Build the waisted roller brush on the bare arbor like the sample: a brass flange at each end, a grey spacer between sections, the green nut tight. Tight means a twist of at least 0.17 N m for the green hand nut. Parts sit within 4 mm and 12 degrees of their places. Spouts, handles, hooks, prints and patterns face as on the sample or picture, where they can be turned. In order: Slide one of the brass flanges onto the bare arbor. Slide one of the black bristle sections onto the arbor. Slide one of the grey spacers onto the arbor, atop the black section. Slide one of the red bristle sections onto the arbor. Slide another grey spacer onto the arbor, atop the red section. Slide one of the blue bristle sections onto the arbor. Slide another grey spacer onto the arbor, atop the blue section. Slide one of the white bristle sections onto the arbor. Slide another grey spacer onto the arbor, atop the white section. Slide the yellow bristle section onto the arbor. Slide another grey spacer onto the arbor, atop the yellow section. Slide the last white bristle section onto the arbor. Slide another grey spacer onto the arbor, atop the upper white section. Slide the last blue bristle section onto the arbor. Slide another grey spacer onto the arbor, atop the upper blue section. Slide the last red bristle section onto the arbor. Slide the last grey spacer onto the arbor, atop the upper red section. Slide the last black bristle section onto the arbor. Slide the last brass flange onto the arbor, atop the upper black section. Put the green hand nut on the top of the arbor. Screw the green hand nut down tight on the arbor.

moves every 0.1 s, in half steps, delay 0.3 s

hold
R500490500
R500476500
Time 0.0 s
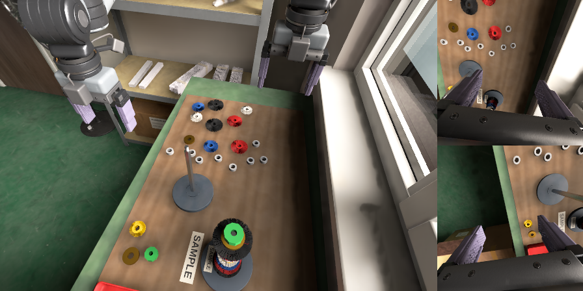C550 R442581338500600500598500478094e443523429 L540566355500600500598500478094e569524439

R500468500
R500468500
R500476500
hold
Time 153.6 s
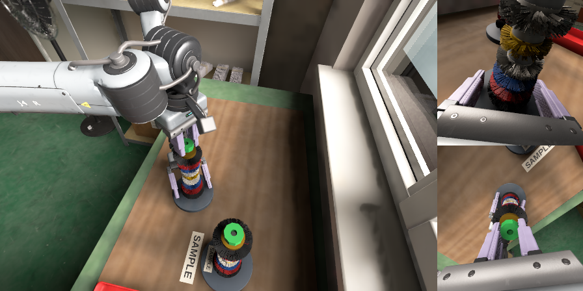C550 R485589328500600500424500435029e402539313 L486638325531545416406500466087e454539419

R498500501500610500500
R498500501500610500500
R498500501500610500500
R496500501500610500500
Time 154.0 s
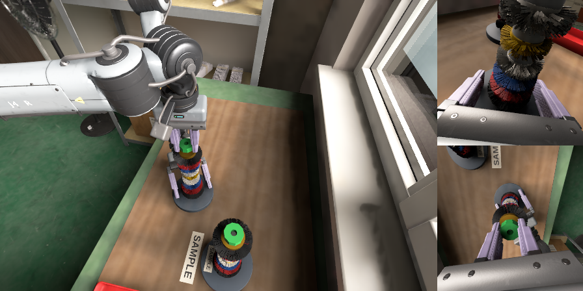C550 R485589328500600500401500512029e399540308 L486638325531545416406500466087e454539419

R496500501500610500500
R496500501500608500500
R496500501500608500500
R496500501500610500500
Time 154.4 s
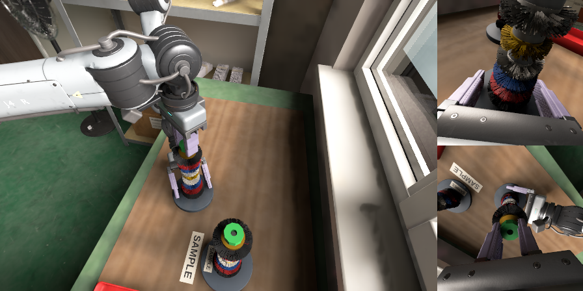C550 R485589328500600500443500582029e398541303 L487638325531545416406500466087e454539419

R497500503500610500500
R497500503500610500500
R497500503500610500500
R497500503500608500500
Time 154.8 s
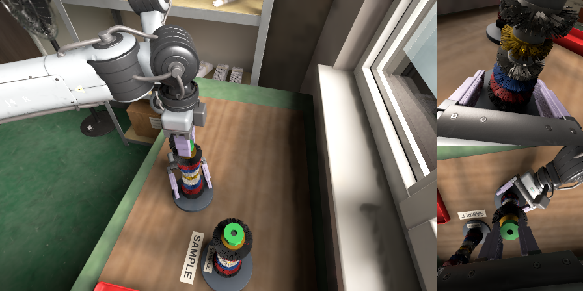C550 R485590328500600500522500597029e399541300 L487638325531545416406500466087e454539419

R497500503500608500500
R497500503500610500500
R497500503500610500500
R497502503500610500500
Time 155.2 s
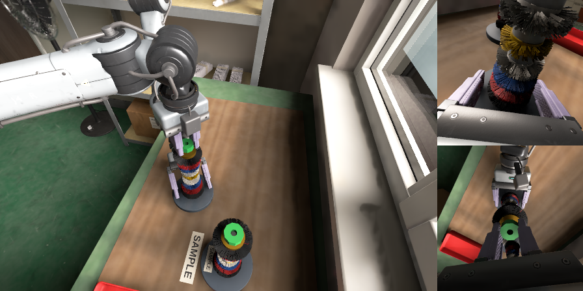C550 R485590328500600500587500549029e402540297 L487638324531545416406500466087e454539419

R497502503500610500500
R497502503500610500500
R499502503500608500500
R499502503500608500516
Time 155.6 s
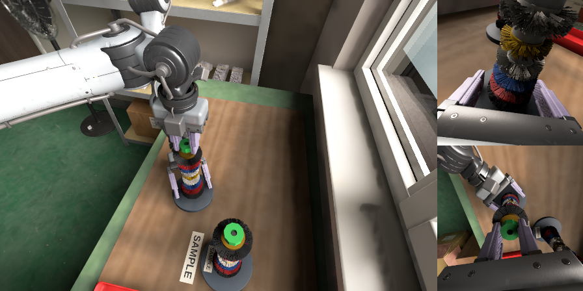C550 R485590328500600500595500467029e406540294 L487638324531545416406500466087e454539419

R499502503500610500500e515496494
R499502503500602500500
R496500501500564500500
R498500501
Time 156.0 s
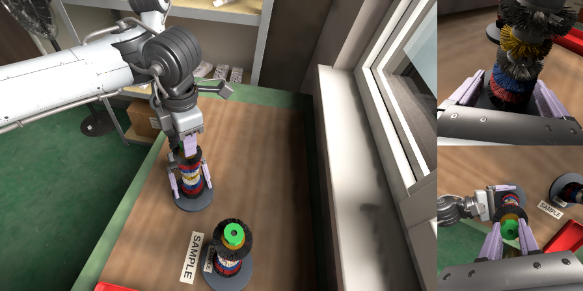C550 R485590328500600500540500408029e412538292 L487638324531545416406500466087e454539419

hold
hold
hold
hold
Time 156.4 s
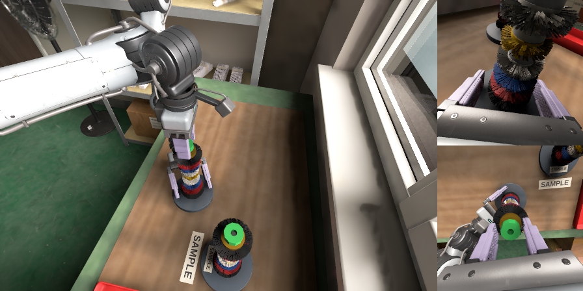C550 R485590328500600500491500400045e415538291 L487638325531545416406500466087e454539419

R498500501501454502500
R498500501501408502500
R496500501500390500500
R496500501500390500500
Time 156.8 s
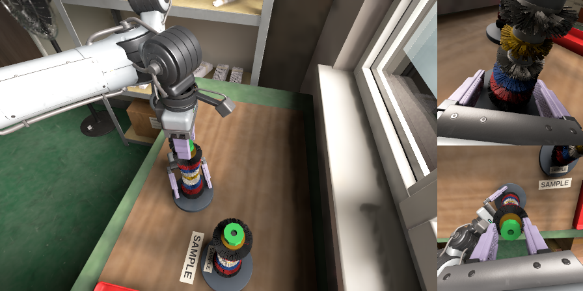C550 R485590329500600500496500400045e415538292 L487638325531545416406500466087e454539419

R497502499500390500500
R498502501500390500500
R498500501502390499500
R498500501502392499500
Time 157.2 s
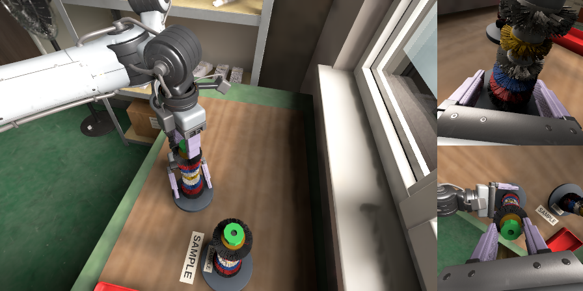C550 R485590328500600500570500429045e409539293 L487638325531545416406500466087e454539419

R496500501500392500500
R499500503500392500500
R499500503500390500500
R498500501500390500500
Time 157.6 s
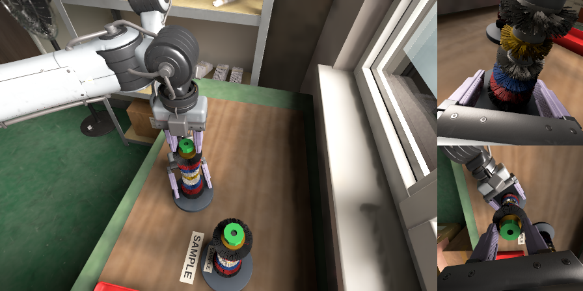C550 R485590328500600500600500505045e404540296 L487638325531545416406500466087e454539419

R496502501501390502500
R498500501501390502500
R498500501500390500500
R498500501500392500500
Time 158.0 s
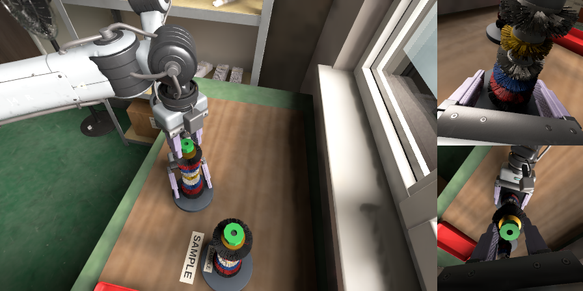C550 R485590328500600500563500577045e400541298 L487638325531545416406500466087e454539419

R498502501500392500500
R498502501500390500500
R496500501501390502500
R496500501501390502500
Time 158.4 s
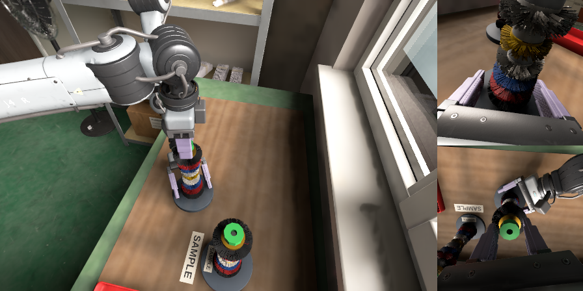C550 R485589328500600500485500599045e399541302 L487638325531545416406500466087e454539419

R498500501500392500500
R498500501500392500500
R498500501500390500500
R498502501500390500500
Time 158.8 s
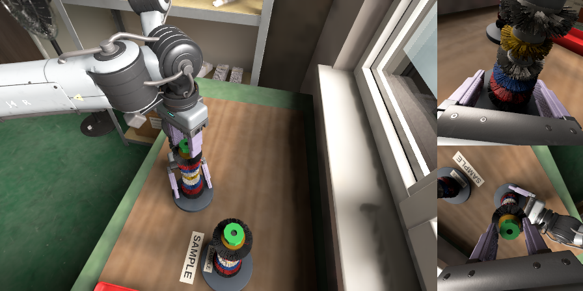C550 R485589329500600500416500555045e399540306 L487638325531545416406500466087e454539419

R496502501500392500500
R498500501500390500477
R498500501501390502500
R498500501501398502500e509496512
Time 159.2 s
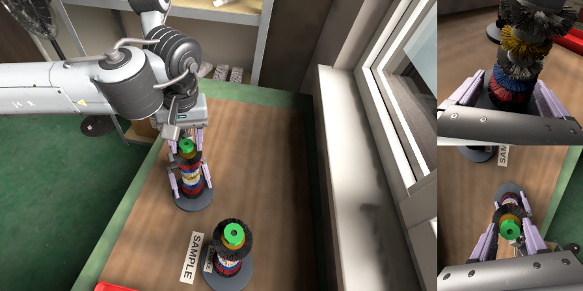C550 R485590328500600500403500475045e400540310 L487638325531545416406500466087e454539419

R499500503500438500500
R498500501500478500500
hold
hold
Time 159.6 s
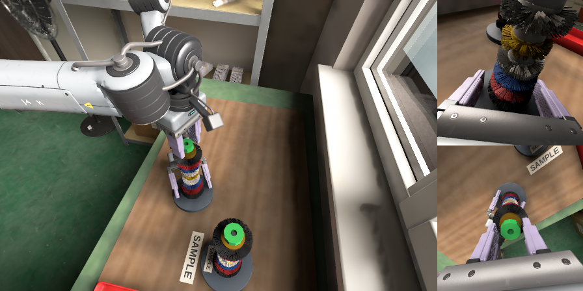C550 R485589329500600500448500415037e403539315 L487638325531546416406500466087e454539419

hold
R498500501500502500490
hold
hold
R498500501500546500500
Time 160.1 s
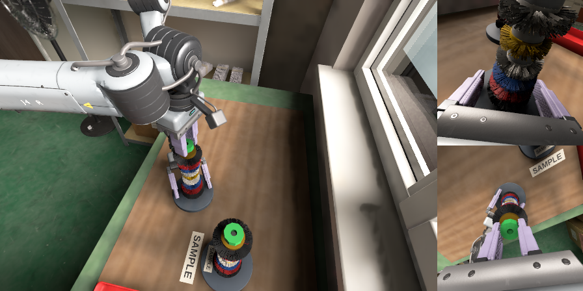C550 R485589328500600500451500413029e403539315 L486638324531545416406500466087e454539419

R499502503500592500500
R498502501500608500500
R498502501500610500500
R498502501500610500500
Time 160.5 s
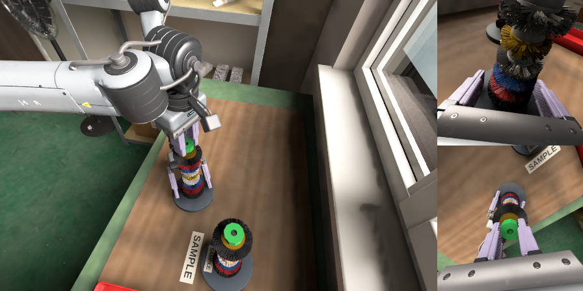C550 R485589328500600500432500427029e402539314 L486638325531545416406500466087e454539419

R498502501500610500500
R498502501498608501500
R498502501500610500500
R498502501500610500500
